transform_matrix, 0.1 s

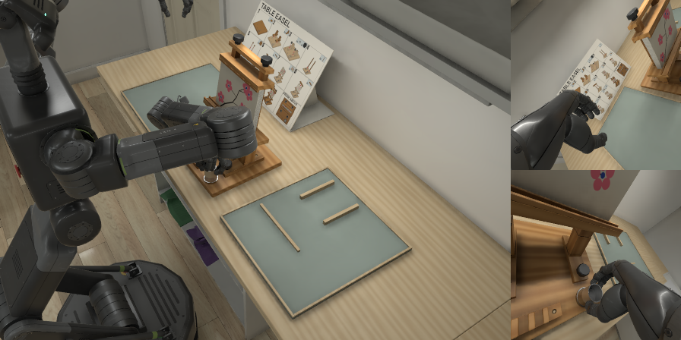R 361 -108 933, 0 -1 -100, 73 -69 1, 30, tips 16 24 124, 24 69 125, 6 69 125, -10 43 56, -22 41 51. L 497 345 1189, 0 0 -100, -87 50 0, 37, tips 15 -21 124, 21 -73 125, 4 -73 125, -12 -73 122, -27 -75 109. Base. Camera -40 -1010 1887, 37 61 -70, 85 -53 0
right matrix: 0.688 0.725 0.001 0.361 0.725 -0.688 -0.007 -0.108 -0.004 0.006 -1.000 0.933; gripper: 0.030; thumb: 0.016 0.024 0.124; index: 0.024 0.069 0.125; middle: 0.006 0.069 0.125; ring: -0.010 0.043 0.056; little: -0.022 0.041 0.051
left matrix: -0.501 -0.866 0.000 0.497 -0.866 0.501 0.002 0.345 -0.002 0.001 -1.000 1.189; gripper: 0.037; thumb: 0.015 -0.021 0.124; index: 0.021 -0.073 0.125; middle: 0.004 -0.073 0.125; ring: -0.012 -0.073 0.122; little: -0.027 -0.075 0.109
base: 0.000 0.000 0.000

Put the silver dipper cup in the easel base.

right matrix: 0.687 0.727 0.001 0.361 0.727 -0.687 -0.003 -0.106 -0.001 0.003 -1.000 0.930; gripper: 0.015; thumb: 0.016 0.034 0.122; index: 0.023 0.065 0.124; middle: 0.006 0.064 0.123; little: -0.021 0.041 0.051
left matrix: -0.501 -0.865 0.001 0.497 -0.865 0.501 0.003 0.344 -0.003 0.000 -1.000 1.191; index: 0.021 -0.072 0.125; ring: -0.012 -0.074 0.122; little: -0.028 -0.075 0.109
